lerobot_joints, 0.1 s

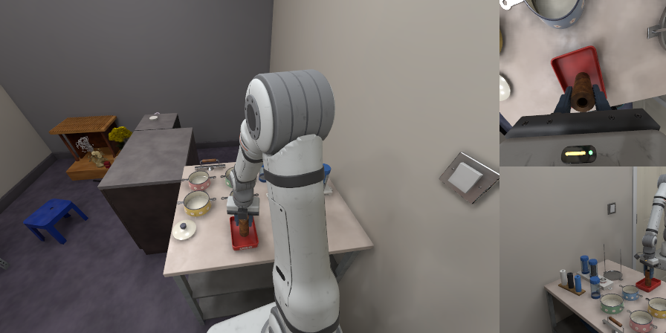R joints -1 19 131 0 30 -158, 442 10 857, 0 0 -100, -35 -94 0, 37. Torso joints 448. Base. Camera 6 124 1491, 74 -23 -63, -30 -95 0
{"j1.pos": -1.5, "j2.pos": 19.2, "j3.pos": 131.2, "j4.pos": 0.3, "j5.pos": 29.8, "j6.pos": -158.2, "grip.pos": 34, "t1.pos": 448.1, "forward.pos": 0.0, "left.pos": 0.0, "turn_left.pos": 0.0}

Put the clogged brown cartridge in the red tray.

{"j1.pos": -1.5, "j2.pos": 19.5, "j3.pos": 131.2, "j4.pos": 0.3, "j5.pos": 29.4, "j6.pos": -158.2, "grip.pos": 28, "t1.pos": 448.1, "forward.pos": 0.1, "left.pos": 0.0, "turn_left.pos": 0.0}
